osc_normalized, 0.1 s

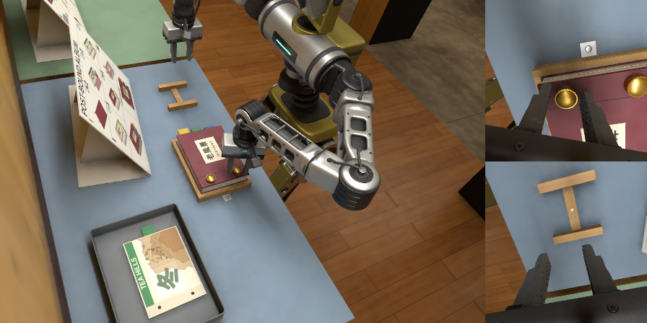R 308 -240 141, 0 0 -100, 100 -6 0, 39. L 323 186 72, 0 0 -100, 89 -45 0, 36. Base. Camera 759 708 906, -42 -49 -76, -86 49 16

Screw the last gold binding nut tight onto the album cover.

[0.000, 0.000, 0.000, 0.000, 0.000, 0.000, 0.29, -0.001, 0.001, 0.002, -0.004, -0.004, 0.344, 0.35, 0.000, 0.000, 0.000]
